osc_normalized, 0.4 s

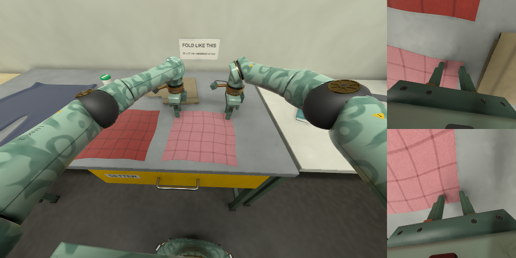R 661 -110 859, 0 1 -100, 100 1 0, 36. L 657 130 854, -1 0 -100, 100 2 -1, 36. Base. Head 6 49. Camera 184 8 1276, 66 6 -75, 10 -100 0

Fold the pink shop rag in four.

[0.005, 0.001, -0.016, 0.000, 0.000, 0.000, 0.34, -0.001, 0.000, 0.001, 0.000, 0.000, 0.000, 0.34, 0.000, 0.000, 0.000, 0.000, 0.000]
